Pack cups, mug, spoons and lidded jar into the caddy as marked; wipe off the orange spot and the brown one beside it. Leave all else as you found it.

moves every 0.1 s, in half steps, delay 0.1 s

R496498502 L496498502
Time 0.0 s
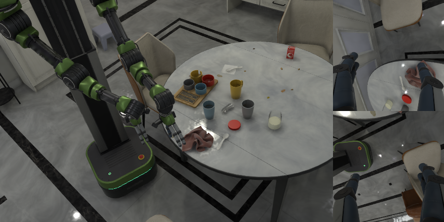C545 R420800513500600500547500412126t500425646i512574647m488574647e357721542 L468795491522588458459548577126t500575645i512426647m488426647e422732577

B502499502
B506498507
B513496513
B520494520
B527492527
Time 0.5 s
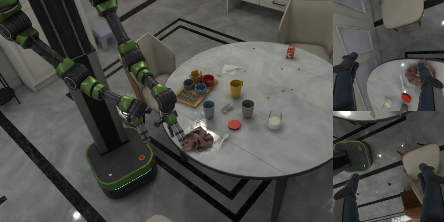C545 R423799512500600500549500413126t500425646i512574647m488574647e359720540 L472795491523588458457548576126t500575645i512426647m488426647e423732576

B532491533
B538489538
B542488543
B546487548
B549487551
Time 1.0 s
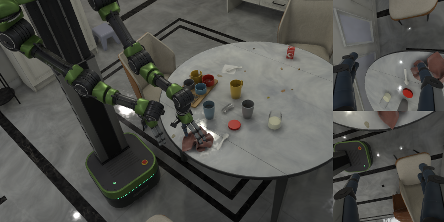C545 R442800505500600500560500420126t500425646i512574647m488574647e374720526 L493795491529588462447548570126t500575645i512426647m488426647e432732570

B553486554
B554486555
B555486556
B554486555
R495496503 B554486555
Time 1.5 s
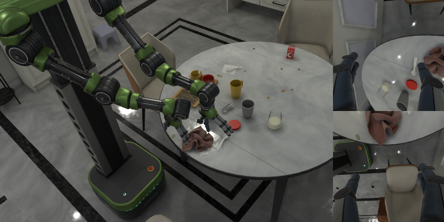C545 R471800501500600500575500433126t500425646i512574647m488574647e400720509 L524795497536588468434548558126t500575645i512426647m488426647e449732563

B551486553
B549487550
B545487546
L496496502 B541488542
B535490537
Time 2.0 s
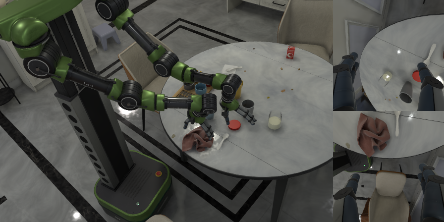C545 R498800503500600500585500448126t500425646i512574647m488574647e427721497 L551795509541588475425548546126t500575645i512426647m488426647e465733560

B530492531
B524493524
B517494518
B510497511
B505499505
